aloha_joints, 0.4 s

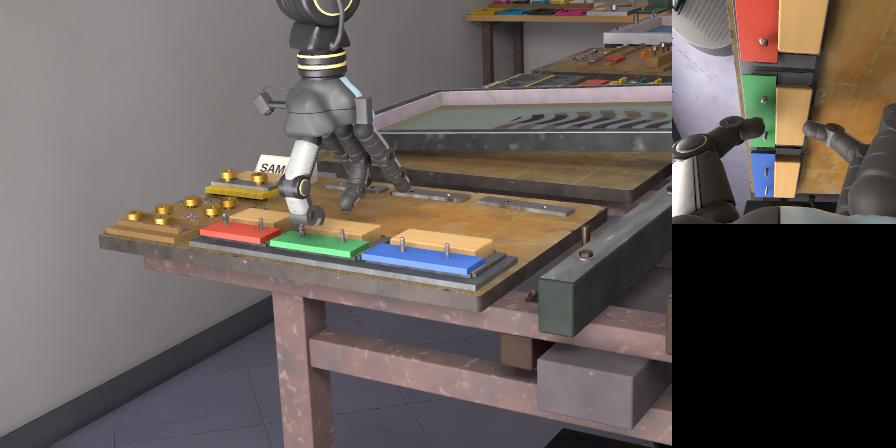R joints 5 29 11 124 -11 27 -28, 588 39 47, 0 1 -100, 74 68 1, 47, tips 0 -36 158, 30 125 157, 0 34 160, -30 124 157. Torso joints 589. Base. Camera 295 -1281 431, 21 94 -28, 97 -24 -6
[0.092, 0.514, 0.192, 2.160, -0.192, 0.480, -0.497, 0.31, 0.000, -0.036, 0.158, 0.030, 0.125, 0.157, 0.000, 0.034, 0.160, -0.030, 0.124, 0.157, 0.589, 0.000, 0.000, 0.000]

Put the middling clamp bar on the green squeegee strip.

[-0.045, 0.627, 0.189, 1.923, -0.185, 0.607, -0.393, 0.31, 0.000, -0.036, 0.158, 0.030, 0.124, 0.157, 0.000, 0.034, 0.160, -0.030, 0.124, 0.158, 0.589, 0.000, 0.000, 0.000]
